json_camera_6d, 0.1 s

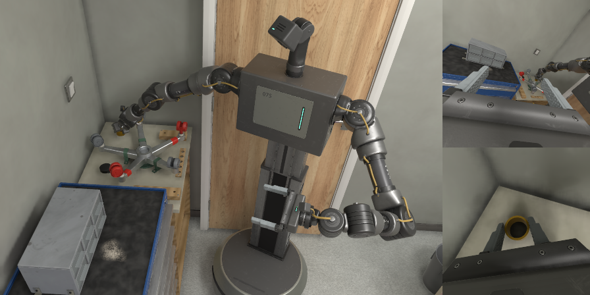R -563 -106 2142, -41 14 90, 84 -32 43, 49. L 123 171 1168, -92 -22 31, 37 -75 55, 110. Base. Camera 1360, 4 -76 -64
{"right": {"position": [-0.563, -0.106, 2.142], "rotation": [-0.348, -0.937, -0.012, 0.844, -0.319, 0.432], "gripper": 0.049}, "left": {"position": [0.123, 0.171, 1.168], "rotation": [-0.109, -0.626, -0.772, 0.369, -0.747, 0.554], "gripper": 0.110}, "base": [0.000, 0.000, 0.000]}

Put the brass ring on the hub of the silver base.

{"right": {"position": [-0.563, -0.107, 2.141], "rotation": [-0.348, -0.937, -0.012, 0.844, -0.319, 0.432], "gripper": 0.039}, "left": {"position": [0.123, 0.171, 1.168], "rotation": [-0.108, -0.626, -0.772, 0.369, -0.747, 0.553], "gripper": 0.110}, "base": [0.000, 0.000, 0.000]}
